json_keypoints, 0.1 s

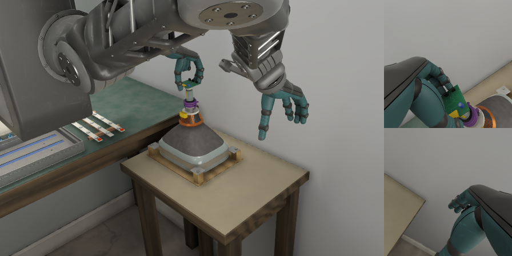R 398 -363 295, 0 0 -100, 100 0 0, 96, tips 15 -12 123, 21 106 124, 4 106 125, -13 107 122. L 474 27 278, 6 3 -100, -100 2 -6, 53, tips 16 -10 125, 24 -78 126, 6 -77 126, -10 -40 63. Base. Camera -241 -804 714, 57 67 -48, 74 -67 -6
{"right": {"points": [398.7, -363.1, 414.6, 340.4, -363.0, 294.8, 456.4, -362.9, 294.5], "thumb": [14.9, -12.0, 123.1], "index": [21.1, 105.6, 124.2], "middle": [3.9, 106.3, 125.3], "ring": [-12.5, 106.7, 121.6]}, "left": {"points": [467.2, 22.7, 398.1, 438.0, 27.5, 276.3, 510.6, 25.8, 280.5], "thumb": [15.8, -9.6, 124.7], "index": [24.0, -77.6, 125.7], "middle": [6.0, -77.0, 125.8], "ring": [-9.8, -40.2, 62.8]}, "base": [0.0, 0.0, 0.000]}

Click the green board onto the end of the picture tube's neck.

{"right": {"points": [398.4, -363.1, 414.8, 340.2, -363.0, 295.0, 456.2, -362.8, 294.7]}, "left": {"points": [480.7, 24.6, 408.3, 442.3, 28.4, 286.9, 527.8, 26.4, 289.9], "thumb": [14.8, -3.6, 124.7], "index": [24.0, -86.6, 125.7], "middle": [6.0, -87.0, 125.8], "ring": [-9.8, -40.2, 63.8]}}
